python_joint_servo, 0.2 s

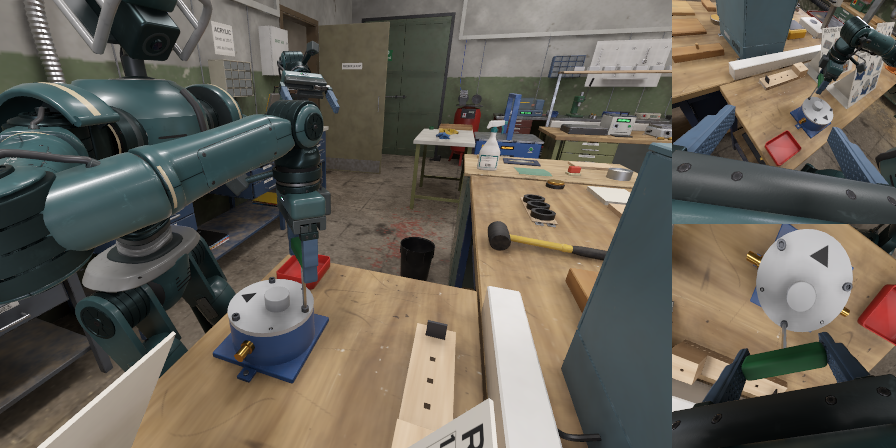R joints 85 51 -77 114 -89 100 -147, 412 -202 186, 1 0 -100, -50 87 -1, 79. L joints 41 67 5 134 -69 77 7, 348 193 394, 45 -74 -50, -83 -56 8, 110. Torso joints 440. Base. Camera 534 -627 443, -14 90 -40, 99 16 0
right.servo_j([1.490, 0.885, -1.344, 1.995, -1.556, 1.743, -2.559])
right.gripper.move(0.079)
left.servo_j([0.711, 1.168, 0.095, 2.335, -1.205, 1.336, 0.130])
left.gripper.move(0.110)
torso.move(0.440)
base.move(0.000, 0.000, 0.000)

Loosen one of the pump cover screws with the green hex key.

right.servo_j([1.487, 0.886, -1.342, 1.996, -1.558, 1.742, -2.663])
right.gripper.move(0.070)
left.servo_j([0.713, 1.168, 0.093, 2.335, -1.205, 1.336, 0.130])
